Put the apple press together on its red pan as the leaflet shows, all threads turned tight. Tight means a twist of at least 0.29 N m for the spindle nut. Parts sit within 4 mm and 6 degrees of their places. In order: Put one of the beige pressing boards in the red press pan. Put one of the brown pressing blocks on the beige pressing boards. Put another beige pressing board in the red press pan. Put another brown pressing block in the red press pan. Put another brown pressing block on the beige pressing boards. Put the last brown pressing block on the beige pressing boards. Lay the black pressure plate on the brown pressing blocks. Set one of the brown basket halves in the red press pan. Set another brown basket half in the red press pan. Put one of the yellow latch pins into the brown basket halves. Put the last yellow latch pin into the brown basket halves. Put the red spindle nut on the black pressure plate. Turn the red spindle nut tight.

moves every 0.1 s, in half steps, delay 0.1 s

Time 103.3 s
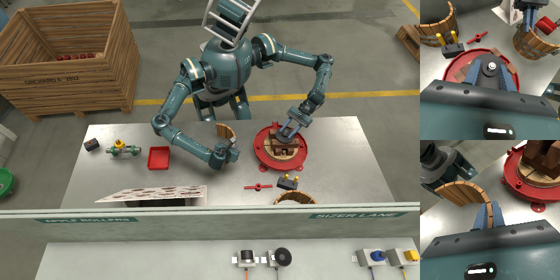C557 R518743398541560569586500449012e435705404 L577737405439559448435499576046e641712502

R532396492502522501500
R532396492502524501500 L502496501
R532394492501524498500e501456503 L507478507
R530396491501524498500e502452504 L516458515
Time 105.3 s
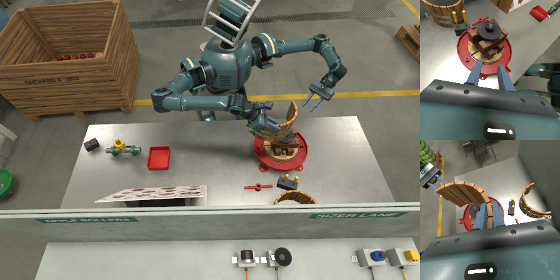C557 R561692384579561488486499401012e447668409 L608726435440561449435500576034e644706538

R537502484503536499500
R536510485502534501500
R529540488500528500500
R520572491501520498500
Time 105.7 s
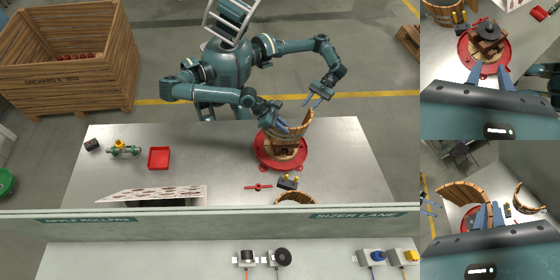C557 R569694380573561468461499408012e457658413 L608726435440561449435500576034e644706538

R508594495501510498500e529494500
R501602498e521510490
R497602501502500501500e510544471
R497596501e505560463
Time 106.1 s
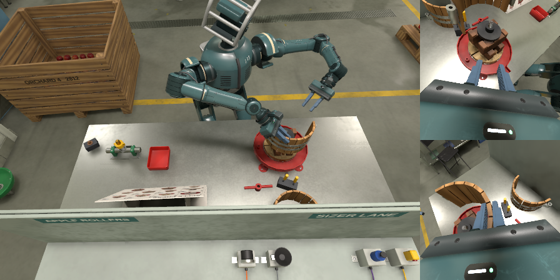C557 R571715379571560464455499411012e462661410 L608726435440561449435500576034e644706538

R497578501e504554469
R499560502e503544478
R499540502e503532485
R499524502e501520491
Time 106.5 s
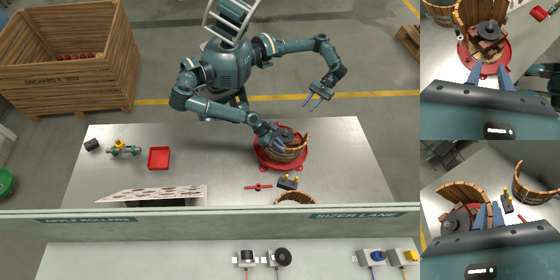C557 R571731379571561464455500411012e463671405 L608726435440561449435500576034e644706538

R499510502e501510496
Re498504499
hold
R500496500499500497500
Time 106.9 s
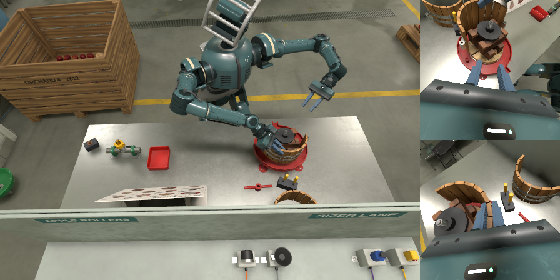C557 R571734380571561464455500411012e463672405 L608726435440561449435500576034e644706538

hold
hold
hold
R500512507502502497500
